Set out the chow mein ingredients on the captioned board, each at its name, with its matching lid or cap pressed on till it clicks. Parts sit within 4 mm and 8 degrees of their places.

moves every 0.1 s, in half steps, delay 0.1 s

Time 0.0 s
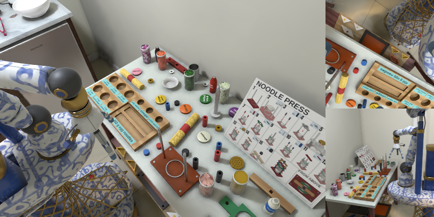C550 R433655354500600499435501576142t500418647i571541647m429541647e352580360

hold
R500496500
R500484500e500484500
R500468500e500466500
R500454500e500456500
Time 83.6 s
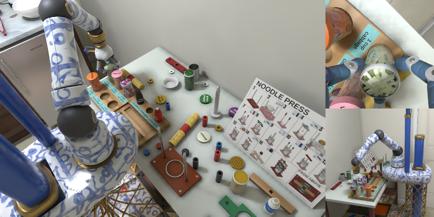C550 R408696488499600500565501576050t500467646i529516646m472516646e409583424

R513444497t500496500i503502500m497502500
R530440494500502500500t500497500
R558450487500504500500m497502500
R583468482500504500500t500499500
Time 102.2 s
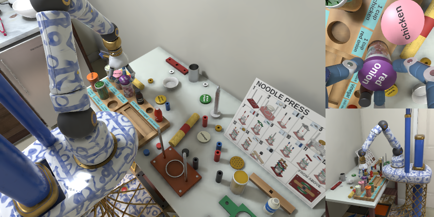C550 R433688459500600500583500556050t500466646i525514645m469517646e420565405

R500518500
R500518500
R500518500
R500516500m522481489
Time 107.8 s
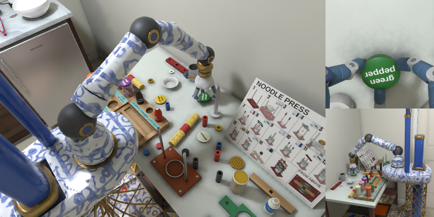C550 R526716447500600500582500557050t500468646i529518646m472516646e476601412

R415442507
R405442507500502500500
R402442509e425434497
R402446509
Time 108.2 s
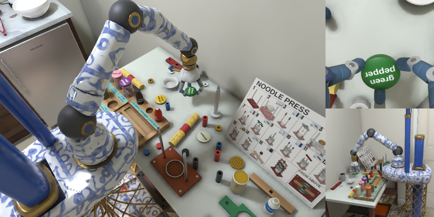C550 R508705448501600501583499556050t500468646i529518646m472516646e464586411

R400446510
R400448508i476484488
R398450510
R396452511
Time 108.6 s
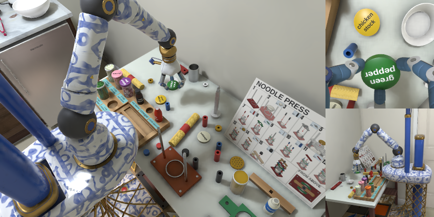C550 R487693450501600501583499556050t500468646i529517646m472516646e448574408

R396458509
R394462509500500502500
R392466511
R392472511
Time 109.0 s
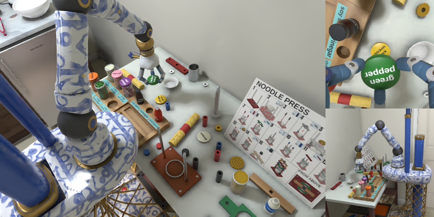C550 R465685451501600500583499556050t500468646i529517646m472516646e435566403

R390478510
R390482510500500502500
R390486510
R388490510
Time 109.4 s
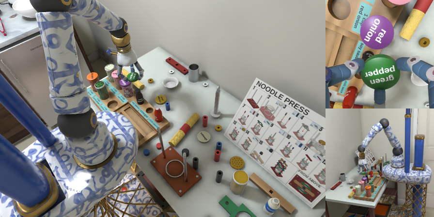C550 R442680453501600500583499556050t500468646i529517646m472516646e424561397

R388494510500500502500
R389496512
R392502511
R394510511
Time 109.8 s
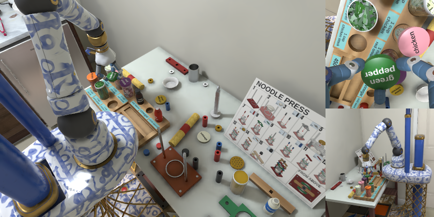C550 R418679455501600500583499556050t500468646i529517646m472516646e416561395

R412518509
R440528506
R465526503
hold
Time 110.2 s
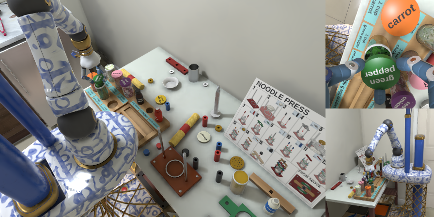C550 R402684457501600499583500556050t500468646i529517646m472516646e409563399

hold
hold
hold
R500508500
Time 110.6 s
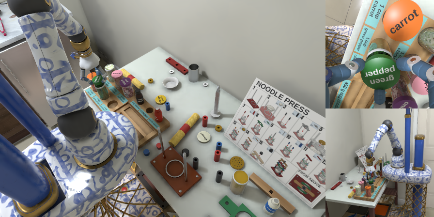C550 R401684457500600500583500556050t500468646i529517646m472516646e408564400

R498518498
R498520498
R500518500
R500518500
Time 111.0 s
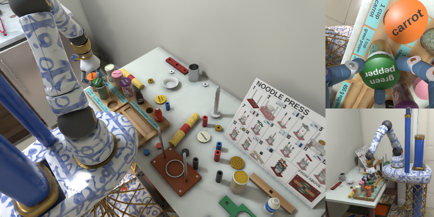C550 R400688456500600500583500556050t500468646i529517646m472516646e408565401

R500518500
R500518500
R500516500
R500516500
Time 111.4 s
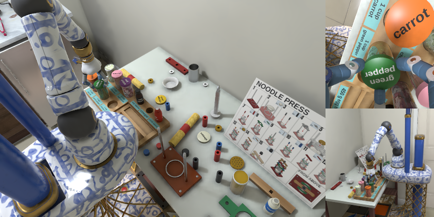C550 R400692456500600500583500556050t500468646i529517646m472516646e407566404

R500518500
R500516500i476484489m523487490
Ri476486490
R500514500500500500500
hold
Rt500515495i481489493m518490493
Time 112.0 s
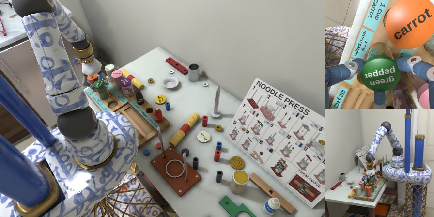C550 R400692456500600500583500556050t500468646i529517645m472516645e407567405

R500506500t500505499i493496499m506496499
R500500500t500499500i500500501m500500501
R500500500t500499500i501500500m499500500
R502496498t500498500i501500500m499501500
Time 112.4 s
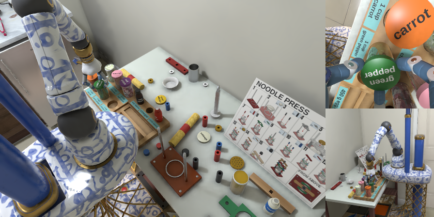C550 R400692456500600500583500556053t500466646i530518646m470517646e407567404

R507480495t500498500i502501500m499501500
R517462489t500495500i504502500m496502500
R541452472t500495500i504503500m496503500
R566456456i503501500
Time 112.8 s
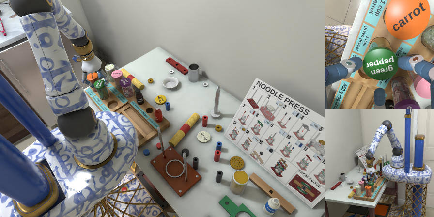C550 R403687455500600500583500556059t500462646i533519646m468518646e409564401

R585468446m498501501
R592480441t500502501i498499501m502499501
R594490440t500504501i496498501m503498501
R597498436m504497500
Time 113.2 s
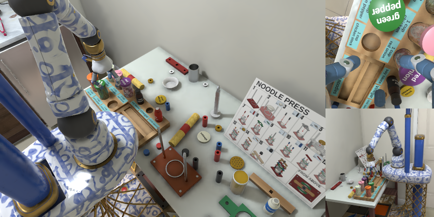C550 R421681444500600501583500556063t500461646i534520647m466520647e417558390

R594502438t500505500i495497500m505497500
R594502438t500505500i495497500
R597504436t500506498i493496498m507496498
R595504436t500502500i498499500m502499500
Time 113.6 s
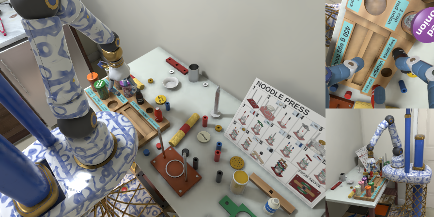C550 R441681431499600501583500556050t500467647i529517647m471516647e423555382

R593504433
R591504433
R594504431
R594504431
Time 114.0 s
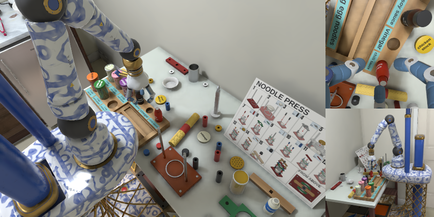C550 R461681417499600501583500556047t500468647i527516647m473516647e429554377

R592504431
R592504429
R592504427e536508513
R591504425
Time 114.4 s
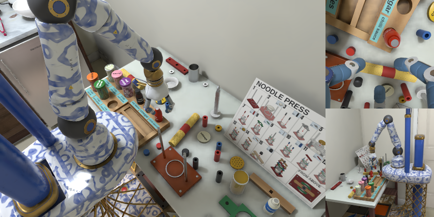C550 R480682402499600501583500556047t500468647i527516647m473516647e435555377

R589504426496500497500
R589504426
R587504424
R587504422
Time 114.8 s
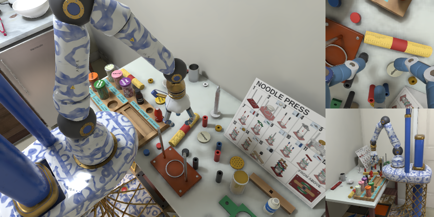C550 R498683387499600500583500556047t500468647i527516647m473516647e445558379

R585504422
R583504421
R583502421
R582502421
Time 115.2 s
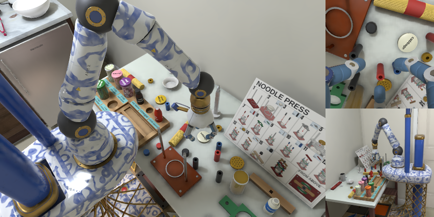C550 R516684370499600501583500556047t500468647i527516647m473516647e458563377

R580504420
R580504416
R578502418498500500500
R576502418
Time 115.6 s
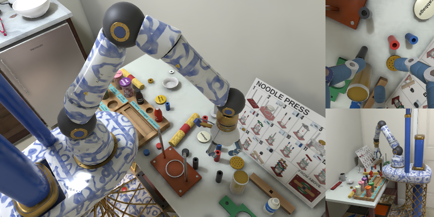C550 R534685353499600501583500556047t500468647i527516647m473516647e471570371

R574502417498500498500e555548468
R576504416498500498500
R576504418
R574506417
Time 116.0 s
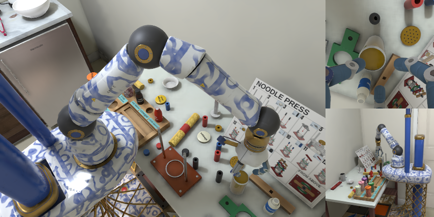C550 R550686336499600500583501556047t500468647i527516647m473516647e484581364

R574506417
R571510425
R555512442
R539514457498500498500
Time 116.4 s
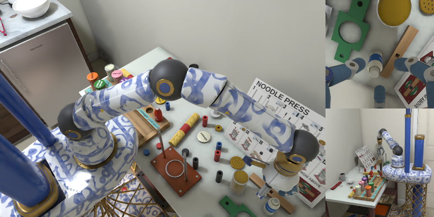C550 R565687319499600501583500556047t500468647i527516647m473516647e494596352

R521508478
hold
hold
hold
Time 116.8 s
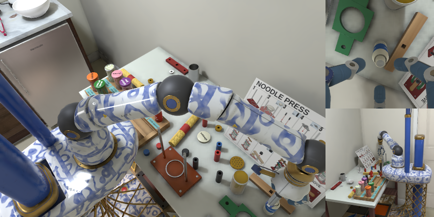C550 R569689315500600500583500556047t500468647i527516647m473516647e497604347

R502516500
R504532501
R502546500
R500552502
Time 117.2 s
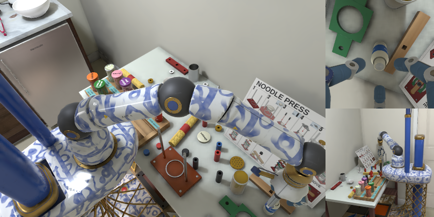C550 R569693315500600500583500556047t500468647i527516647m473516647e498605347

R500556502
R502554500
R500540498
R500526500t500503500i497498500m503499500
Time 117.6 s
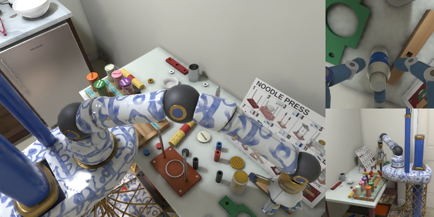C550 R569705315500600500583500556047t500468647i527516647m473516647e500611346

R500514500t500509500i492495500m507496500
R500508500t500512500i489494500m511494500
Ri492495500m508495500
Rt500503499i495497498m505497498
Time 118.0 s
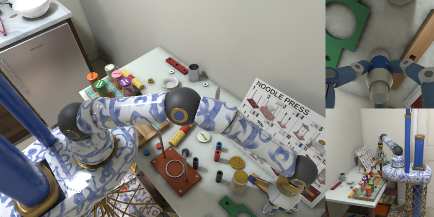C550 R569708315500600500583500556031t500477647i521512647m480512647e501613346

Rt500507496i490493494m509494495
Rt500509495i488493493m511494493
R500494500
R500476502i489494495m510495495
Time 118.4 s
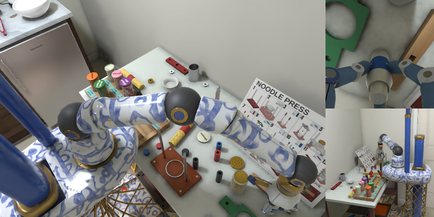C550 R569708315500600500583500556029t500477646i520511646m481511646e501613346

R497454504
R493430507t500508497
R487408514t500508496i489492494e481440523
R475404523t500510495i487491493m512493494
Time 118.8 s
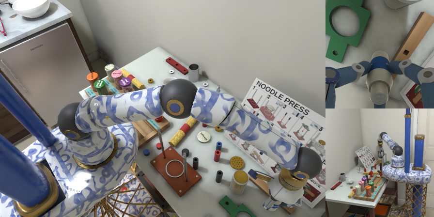C550 R568697316500600500583500556029t500477646i520512646m481511646e499607347

R466408536t500511495i485490492m514492493
R454422546t500512495m515492493
R446432556
R435446566
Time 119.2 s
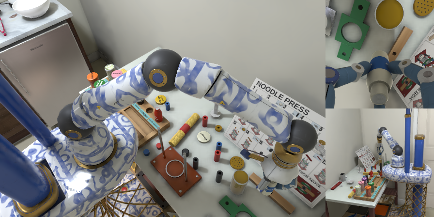C550 R560679324501600500583500556029t500477646i520511646m481511645e491590354

R430460573
R427474577502500502500
R424482580
R422488582
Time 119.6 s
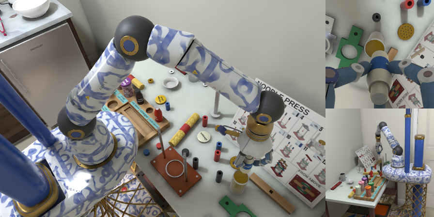C550 R546671339501600500583500556029t500477646i520511646m481511645e478574364

R422492582
R424494580
R424494582
R424496582
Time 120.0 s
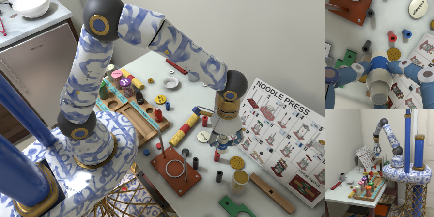C550 R529669357500600499582500557029t500477646i520511646m481511645e463564370

R422496582502500500500
R424496580
R424496582
R424498582502500502500
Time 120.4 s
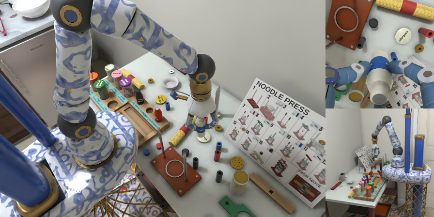C550 R513668374501600500582499557029t500477646i520511646m481511645e448557371

R422498584
R424498582
R424500582
R424500582
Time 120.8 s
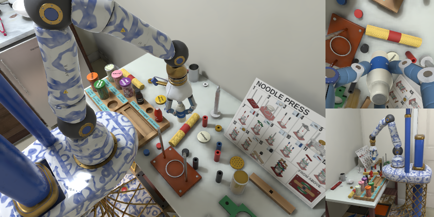C550 R496668391501600500582500557029t500477646i520511646m481511645e437554370

R426500581
R426506581502500502500
R426512581
R426522581
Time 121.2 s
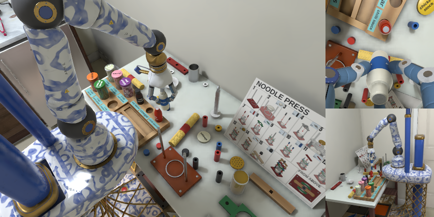C550 R480669408501600499583500556029t500477646i520511646m481511645e431553369

R432530574
R440544565
R450558555e508516563
R463576543
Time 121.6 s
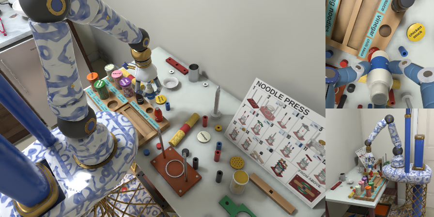C550 R466676422500600499583500556029t500477646i520511646m481511645e431554376

R473586533
R484576519i484490491m513492494
R494556507
R500532500
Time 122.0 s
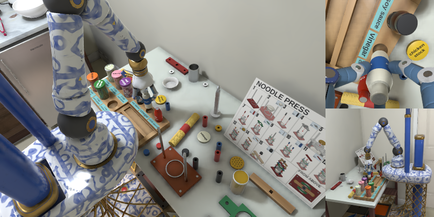C550 R461693428500600499583501556029t500477646i520511646m481511645e435560392

hold
Rt500510496i488492494m512494495
Rt500508497i490493495m509496496
R500500500
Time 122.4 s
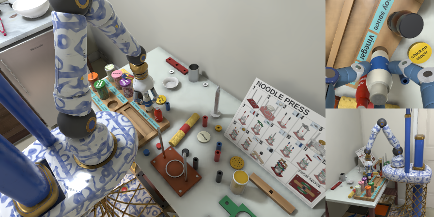C550 R461695428500600500583500556029t500477646i519511646m481511646e437562395

R500506502
R498514502
R500520502
R500522500
